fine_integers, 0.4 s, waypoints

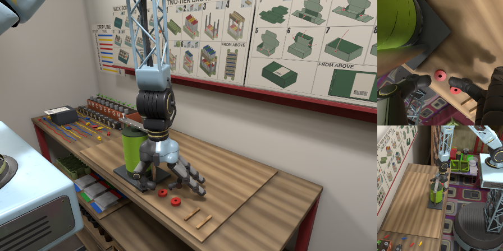R 481 70 817, 0 0 -100, 64 -77 0, 36, tips 0 -31 158, 30 122 159, 0 28 160, -30 122 159. Base. Camera 81 -400 1275, 69 62 -38, 66 -75 -2
48064,7023,81679,29512,10735,-5,3600,0,-3095,15767,3034,12249,15900,0,2836,15999,-3034,12200,15944,0,0,0

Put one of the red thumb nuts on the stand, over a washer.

48093,6824,79187,29484,10768,17,3605,0,-3085,15773,3034,12557,15607,0,2845,15991,-3034,12568,15585,7,2,-1
